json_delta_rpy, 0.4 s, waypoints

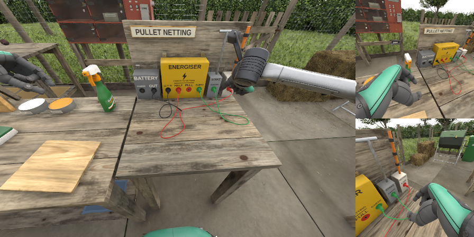R 602 -253 174, 59 21 -78, 33 -94 0, 18, tips 15 24 124, 15 71 125, 7 43 74, -10 40 66, -21 39 60. L 510 335 248, -2 -64 -77, -100 4 -1, 11, tips 15 -28 125, 15 -66 125, 6 -43 74, -10 -40 66, -21 -39 60. Base. Head -5 32. Camera 182 -8 420, 71 -7 -70, -9 -100 2

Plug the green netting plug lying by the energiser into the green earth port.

{"done": true}
